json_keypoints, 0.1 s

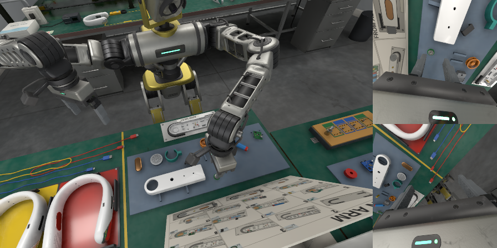R 323 -307 953, 0 0 -100, -63 -78 0, 110. L 539 32 810, -1 0 -100, -100 1 1, 42. Base. Camera 754 -96 1325, -62 13 -77, 27 96 -6
{"right": {"points": [322.7, -307.0, 1073.0, 363.2, -256.1, 953.0, 281.8, -357.5, 953.0]}, "left": {"points": [539.8, 31.9, 929.7, 508.0, 32.0, 809.8, 570.2, 31.2, 809.5]}, "base": [0.0, 0.0, 0.000]}

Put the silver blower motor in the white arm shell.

{"right": {"points": [322.7, -307.0, 1072.6, 363.1, -256.1, 952.6, 281.8, -357.5, 952.6]}, "left": {"points": [548.8, 31.4, 916.7, 518.0, 31.6, 796.6, 580.1, 30.8, 796.7]}}
